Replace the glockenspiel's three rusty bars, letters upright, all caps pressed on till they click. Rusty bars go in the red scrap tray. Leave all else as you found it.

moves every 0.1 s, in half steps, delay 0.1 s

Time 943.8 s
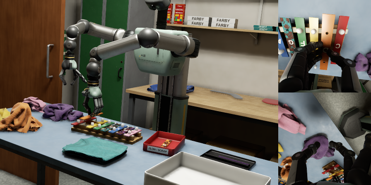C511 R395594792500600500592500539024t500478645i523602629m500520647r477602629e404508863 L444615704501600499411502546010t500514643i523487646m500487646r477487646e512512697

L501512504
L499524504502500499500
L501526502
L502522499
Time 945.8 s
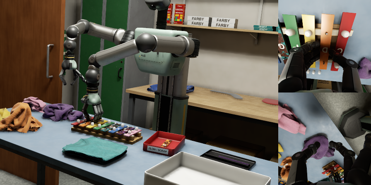C511 R395594792500600500592500539024t500478645i523602629m500520647r477602629e404508863 L444625705502600499411502546030t500524645i523476646m500476646r477476646e510519699

hold
L504480501
L504462501
L513452496
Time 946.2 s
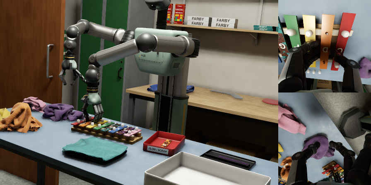C511 R395594792500600500592500539024t500478645i523602629m500520647r477602629e404508863 L444623705502600499411502546033t500526645i523476647m500476647r477476647e510518698

L528456489
L560470471501500502500
L593490456
L605498448501500502500
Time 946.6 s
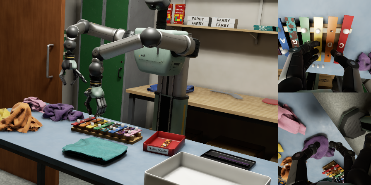C511 R395594792500600500592500539024t500478645i523602629m500520647r477602629e404508863 L452614700501600499411501546033t500526645i523476647m500476647r477476647e522510689

L604502450
L577508466503500501500
L546516480
L522512490
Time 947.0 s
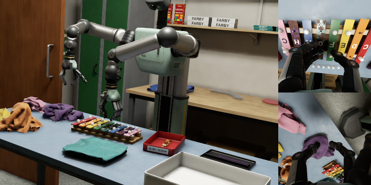C511 R396594792500600500592500539024t500478645i523602629m500520647r477602629e404508863 L471616691499600500411499546033t500526645i523476647m500476647r477476647e537510680

hold
hold
hold
L503516497t500498500i500502500m500502500r500502500
